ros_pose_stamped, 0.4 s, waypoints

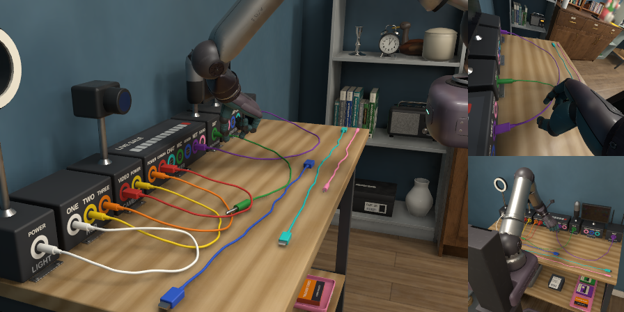R 572 -36 876, 26 -17 -95, -58 -81 -1, 16, tips 14 25 124, 15 70 125, 7 43 70, -10 41 62, -22 40 56. Base. Camera 184 998 1196, 33 -89 -32, -94 -35 0
pose: {position: {x: 0.5720, y: -0.0360, z: 0.8762}, orientation: {x: 0.940, y: -0.301, z: 0.151, w: 0.042}}
gripper: {position: 0.0160}
thumb: {thumb_x: 0.0140, thumb_y: 0.0254, thumb_z: 0.1239}
index: {index_x: 0.0152, index_y: 0.0696, index_z: 0.1253}
middle: {middle_x: 0.0066, middle_y: 0.0433, middle_z: 0.0704}
ring: {ring_x: -0.0098, ring_y: 0.0408, ring_z: 0.0623}
little: {little_x: -0.0217, little_y: 0.0397, little_z: 0.0556}
base: {forward: 0.0000, left: 0.0000, turn_left: 0.000}

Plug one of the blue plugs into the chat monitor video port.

pose: {position: {x: 0.4615, y: -0.0600, z: 0.8713}, orientation: {x: 0.800, y: -0.580, z: 0.123, w: 0.086}}
gripper: {position: 0.0165}
thumb: {thumb_x: 0.0147, thumb_y: 0.0252, thumb_z: 0.1236}
index: {index_x: 0.0153, index_y: 0.0694, index_z: 0.1252}
middle: {middle_x: 0.0066, middle_y: 0.0427, middle_z: 0.0737}
ring: {ring_x: -0.0098, ring_y: 0.0411, ring_z: 0.0657}
little: {little_x: -0.0217, little_y: 0.0393, little_z: 0.0583}
base: {forward: -0.0001, left: 0.0000, turn_left: 0.000}
